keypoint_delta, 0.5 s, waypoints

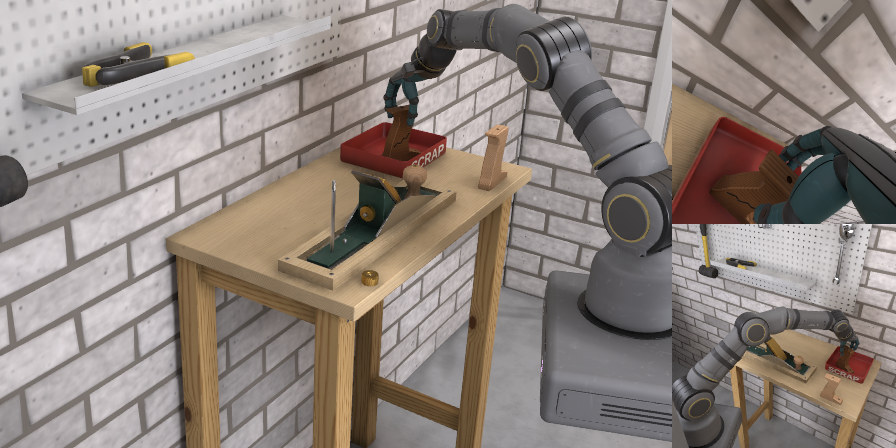R 141 574 1649, 0 100 0, -52 0 86, 42, tips 13 12 104, 20 66 105, 6 67 105. Base. Camera 669, 1 44 90, 100 -3 0

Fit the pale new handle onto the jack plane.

R500493500503499497498499504t500498500i500501500m499501500
